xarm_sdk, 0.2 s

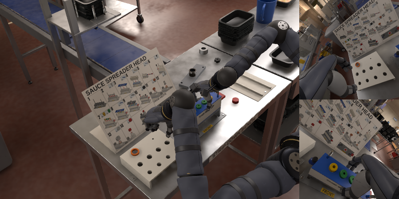R 508 64 130, 2 -1 -100, 100 -8 2, 55, tips 15 9 124, 24 79 125, 6 79 125, -10 43 56, -22 42 51. L 461 364 249, 0 0 -100, -100 -9 0, 44, tips 15 -17 125, 24 -76 126, 7 -76 125, -10 -40 66, -22 -39 60. Base. Camera -92 907 1070, 56 -51 -66, -73 -68 -9
right.set_servo_cartesian([508.3, 64.3, 130.2, 178.6, 0.4, 85.7])
right.set_gripper_position(485)
right.move_thumb(14.6, 8.8, 124.1)
right.move_index(23.7, 78.6, 125.1)
right.move_middle(6.1, 78.7, 125.4)
right.move_ring(-10.3, 43.2, 56.1)
right.move_little(-22.0, 42.0, 50.8)
left.set_servo_cartesian([460.6, 363.6, 248.7, 179.8, 0.1, -85.0])
left.set_gripper_position(394)
left.move_thumb(14.8, -16.9, 124.5)
left.move_index(24.2, -76.4, 125.9)
left.move_middle(6.5, -76.3, 125.5)
left.move_ring(-10.1, -40.3, 65.9)
left.move_little(-21.6, -38.5, 59.9)
base.move(0.0, 0.0, 0.0)

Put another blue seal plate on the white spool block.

right.set_servo_cartesian([509.8, 61.2, 145.9, 178.5, 0.3, 85.7])
right.set_gripper_position(562)
right.move_thumb(15.1, 3.8, 124.1)
right.move_index(23.7, 85.2, 125.1)
right.move_middle(6.1, 85.7, 125.4)
right.move_ring(-10.3, 42.8, 57.1)
right.move_little(-21.6, 42.0, 50.7)
left.set_servo_cartesian([460.7, 363.4, 248.8, 179.8, 0.1, -85.0])
left.set_gripper_position(395)
left.move_middle(6.5, -76.8, 125.4)
left.move_ring(-10.3, -41.1, 65.2)
left.move_little(-21.4, -38.6, 59.9)
